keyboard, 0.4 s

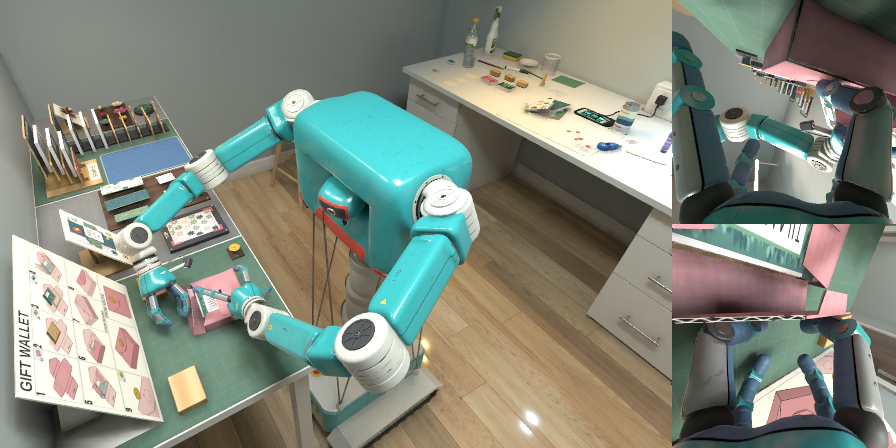R -393 849 626, 45 71 -54, -16 -53 -83, 45, tips 0 -29 123, 29 0 123, 0 29 123, -29 0 123. L -253 807 683, -54 36 76, -21 82 -53, 79, tips 0 46 123, 92 0 112, 0 -47 123, -96 0 109. Base. Camera 881, 0 66 75, 100 0 0

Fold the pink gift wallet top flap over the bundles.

R> d8 r11 w4 i1 e7 l2 L> z9
